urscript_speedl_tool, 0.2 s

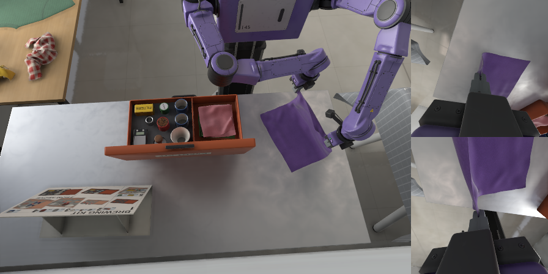R 374 989 654, -2 99 12, -92 3 -39, 2. L 478 1010 415, -3 99 13, -92 2 -39, 2. Base. Camera 1111, -1 92 40, 100 1 0

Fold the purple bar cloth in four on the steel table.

speedl(in_tool([0.010, 0.080, 0.024, 0.12, 0.01, -0.02]), a=5) # right
rq_move(255) # right
speedl(in_tool([0.008, 0.067, 0.014, 0.12, 0.08, -0.02]), a=5) # left
rq_move(255) # left
set_base([0.000, 0.000, 0.00])
